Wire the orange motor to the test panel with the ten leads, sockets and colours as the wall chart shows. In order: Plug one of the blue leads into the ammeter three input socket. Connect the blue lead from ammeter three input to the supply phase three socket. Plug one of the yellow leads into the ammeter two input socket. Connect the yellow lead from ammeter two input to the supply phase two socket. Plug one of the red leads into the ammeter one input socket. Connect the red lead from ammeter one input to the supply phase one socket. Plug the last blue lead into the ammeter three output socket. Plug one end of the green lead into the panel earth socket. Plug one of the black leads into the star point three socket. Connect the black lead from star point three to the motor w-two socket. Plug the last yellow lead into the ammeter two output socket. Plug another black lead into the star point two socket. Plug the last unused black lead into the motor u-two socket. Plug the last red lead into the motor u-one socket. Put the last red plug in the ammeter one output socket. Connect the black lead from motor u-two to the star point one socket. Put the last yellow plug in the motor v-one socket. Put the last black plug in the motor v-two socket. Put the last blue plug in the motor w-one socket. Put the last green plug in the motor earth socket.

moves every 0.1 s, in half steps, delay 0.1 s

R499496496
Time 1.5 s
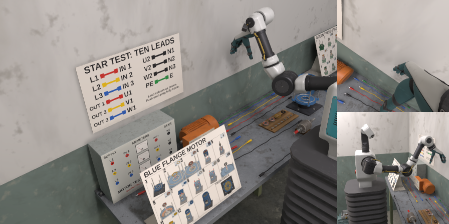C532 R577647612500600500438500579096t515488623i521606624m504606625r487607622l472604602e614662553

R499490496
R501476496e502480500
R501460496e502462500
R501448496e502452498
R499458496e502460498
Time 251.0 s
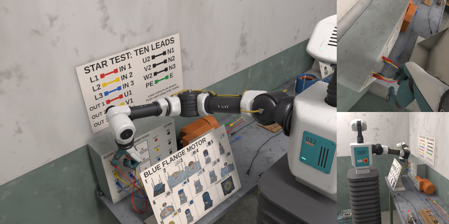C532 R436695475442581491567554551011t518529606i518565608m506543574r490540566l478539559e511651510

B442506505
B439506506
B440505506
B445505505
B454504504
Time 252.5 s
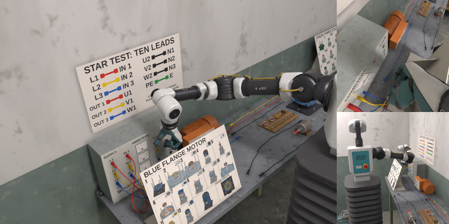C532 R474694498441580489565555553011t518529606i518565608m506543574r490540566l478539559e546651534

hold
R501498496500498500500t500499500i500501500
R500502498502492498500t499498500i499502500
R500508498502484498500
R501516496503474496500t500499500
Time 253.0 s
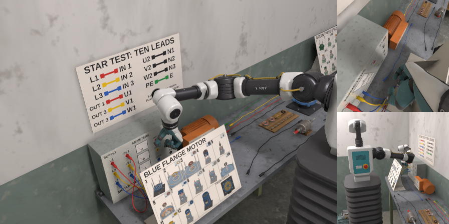C532 R474695498442581488564554555012t518528606i518566608m506543574r490540566l478539559e546651534

R501520494505466497500
R501522494507462497500
R499522494505462497500
R499522494505462497500
R499522494505462497500
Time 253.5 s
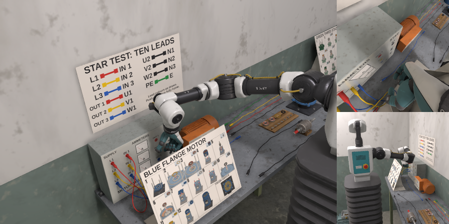C532 R474701496450583475547550573013t517527606i517567608m506543574r490540566l478539559e547651536

R499522494504462499500
R499522494502462498500
R499522494502462498500
R497522493502464498500
R497524493502462498500
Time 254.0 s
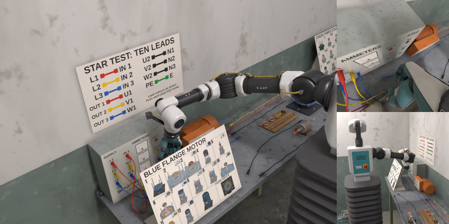C532 R473707495462585463520547586013t517527606i517567608m506543574r490540566l478539559e549650538

R499524494500462498500
R499524494500462500500
R499522494500462502500
R499524496500462502500
R499524496500462502500
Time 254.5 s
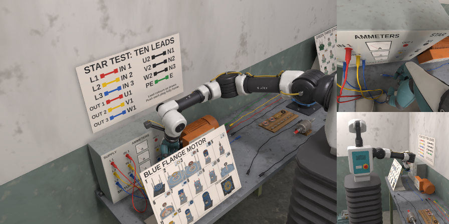C532 R473715493478585453490546588013t517527606i517567608m506543574r490540566l478539559e550650539

R501524496500464502500
R501524496499464504500
R500526498501462504500
R500528500503462507500
R500528502502464509500
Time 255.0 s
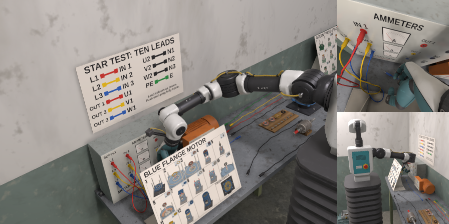C532 R473722492493585448460545580013t517527606i517567608m506543574r490540566l478539559e551650541

R499530506504464511500
R498532508507466514500
R498534510513468517500
R496534509516472520500
R496536511518476522500
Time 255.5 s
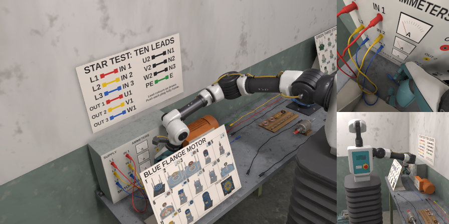C532 R472731494500588452433535565013t517527606i517567608m506543574r490540566l478539559e553653542

R496534511519480524500
R497534514521482525500
R496536511519486524500
R496538507516490520500
R498532502510494512500
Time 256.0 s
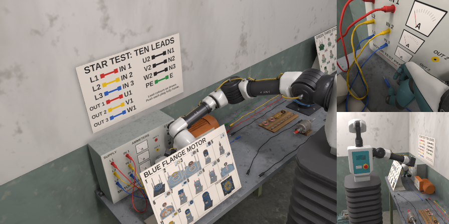C532 R470741499489594467417509555013t517527606i517567608m506543574r490540566l478539559e557660542

R500522498505498505500
R502510498
hold
hold
hold
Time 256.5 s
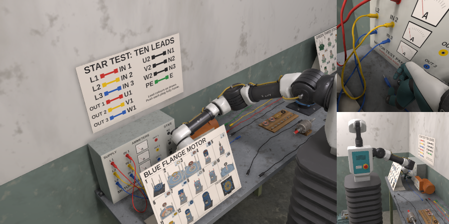C532 R470747499485595471415502553013t517527606i517567608m506543574r490540566l478539559e559666540

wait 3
R500496500
hold
hold
R502496498
hold
hold
R495500495502500502500
R486506489
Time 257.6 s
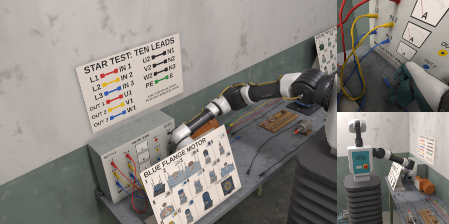C532 R470747499485595471415502553013t517527606i517567608m506543574r490540566l478539559e559666540

R483516484
R482524486
R490528490
R499524496
R502516498
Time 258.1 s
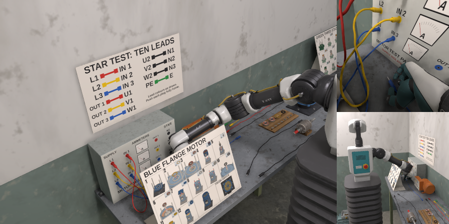C532 R466753497484595472415502553013t517527606i517567608m506543574r490540566l478539559e559675534

R502510498
hold
hold
Rt500505500i501495500
hold
hold
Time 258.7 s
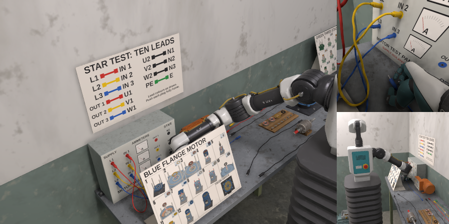C532 R466755497484595472415501553012t518528606i517566608m506543574r490540566l478539559e560677533

Ri500497500
hold
Rt500502500
Rt500502499i500496499
R502498498t501509495i502489495m500500497r500500497l501500498
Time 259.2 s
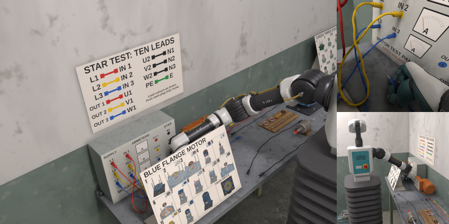C532 R466755497484595472415501553005t518532606i518561607m506543574r490540566l478539559e560677533

Rt502516491i504483491
Rt502515492m500500497r500500497l501500497
Rt501511496i502490496m500500497r500500497l501500497
Rt501506498i501494498m500500497
Ri501493497m500500497r500500497l500500498
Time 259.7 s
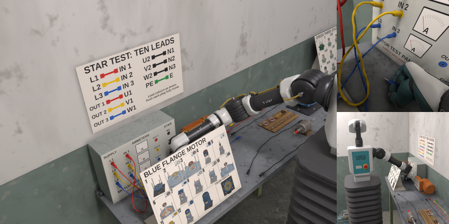C532 R466755497484595472415501553000t518537605i519556606m507543571r490540562l479539556e560677533

Rm500500497r500500497l500500498
Rm500500497l500500498
Rm500500497r500501497l500501498
hold
R502496498m500501498l500501498
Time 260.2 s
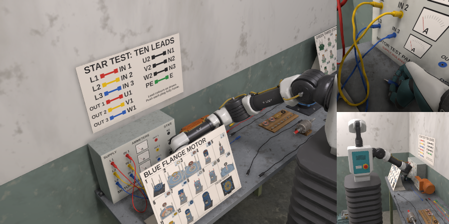C532 R466755497484595472415501553000t518536605i519556607m507544565r490540558l479540553e560677533

R502492498
R502484498m500501498r500501499l500501499
R502472498t502508497i502491496
R505462497496502499500
R509460494489510494500r499502499l500501500
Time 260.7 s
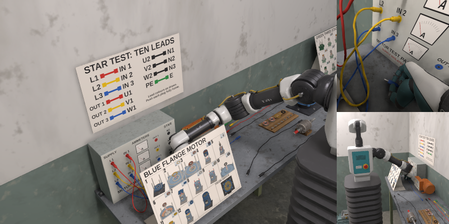C532 R466752497484595472415501553000t518536605i519556607m507545563r490541556l478541551e559675534

R514462491480516488500
R516468491477520485500
R516474493477522483500t501510495i500491494
R516478493477524483500t501509495
R516478493477526483500t501509496i501492495
